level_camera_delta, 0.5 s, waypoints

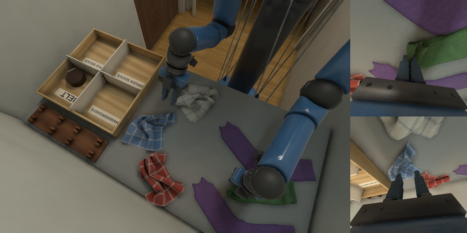R -47 585 309, -23 91 -34, 82 0 -57, 30. L 193 678 13, -3 100 2, 82 3 -58, 8. Base. Camera 731, -4 93 37, 100 4 0

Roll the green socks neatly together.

R500500500 L494495500505493507499 B500500500
